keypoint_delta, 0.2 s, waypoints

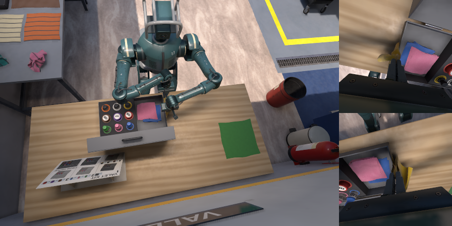R 83 1132 508, 5 97 -24, 98 0 19, 5. L 103 1129 400, -2 99 10, -98 0 -18, 2. Base. Camera 1287, 9 94 32, 99 -10 0

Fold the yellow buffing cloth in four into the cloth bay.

R500500500504501500495501498 L501501498496500502505500503 B500469500
